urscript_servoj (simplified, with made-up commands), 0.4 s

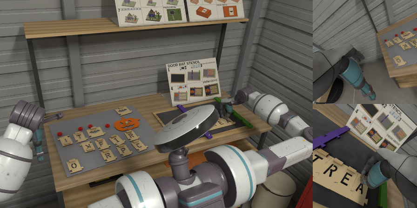R joints 116 94 -76 101 85 -57 8, 654 -661 44, -1 -2 -100, 100 -1 -1, 6, tips 22 43 153, 29 70 154, 6 69 154. L joints 29 85 60 130 90 -110 46, 455 476 303, 0 1 -100, -97 -26 0, 119, tips 21 14 152, 30 -130 154, 6 -130 154. Torso joints 283. Base. Camera -449 439 1021, 75 -40 -53, -44 -90 6
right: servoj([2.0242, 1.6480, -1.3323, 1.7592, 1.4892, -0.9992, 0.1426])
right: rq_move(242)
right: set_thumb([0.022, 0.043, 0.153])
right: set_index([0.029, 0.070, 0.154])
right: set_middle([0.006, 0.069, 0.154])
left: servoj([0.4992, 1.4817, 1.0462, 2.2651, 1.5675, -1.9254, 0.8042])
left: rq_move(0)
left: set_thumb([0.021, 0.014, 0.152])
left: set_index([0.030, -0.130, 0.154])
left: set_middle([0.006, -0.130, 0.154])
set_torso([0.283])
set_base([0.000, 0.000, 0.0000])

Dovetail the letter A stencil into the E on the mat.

right: set_thumb([0.022, 0.042, 0.153])
right: set_index([0.029, 0.071, 0.154])
right: set_middle([0.006, 0.070, 0.154])
set_base([0.000, 0.000, 0.0002])
